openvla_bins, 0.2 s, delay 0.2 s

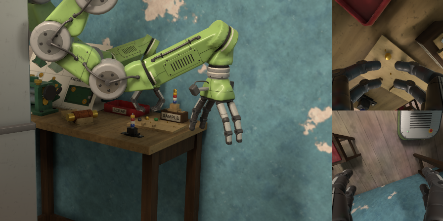R 131 57 1490, -3 97 24, -60 -21 77, 126, tips 18 -74 147, 18 74 147, -18 74 147, -18 -74 147. L -71 5 2143, -1 99 14, 99 -1 15, 21, tips 18 19 131, 18 -19 131, -18 -18 131, -18 19 131. Base. Camera 1395, 3 -97 -24

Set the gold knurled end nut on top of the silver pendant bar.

128 128 128 128 128 128 255 128 128 128 128 128 128 128 128 128 128 128 128 128 134 129 136 126 129 44 128 128 128 128 128 128 128 128 128 128 128 128 128 128 128
